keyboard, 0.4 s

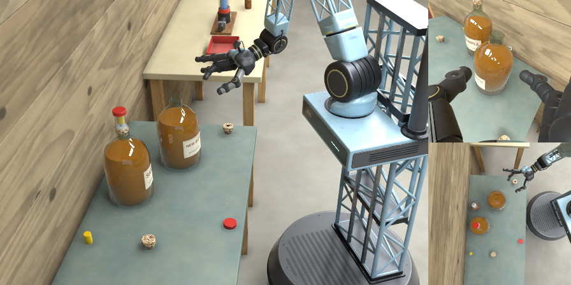R -33 964 1797, -82 39 -42, -48 -9 87, 84, tips 0 -61 176, 30 123 158, 0 46 178, -30 123 158. Camera 1254, -2 57 82, 100 3 0

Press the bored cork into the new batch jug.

> d12 f51 w23 i2 e9 l6 x20 thumb 0 11 0 middle 0 -2 0
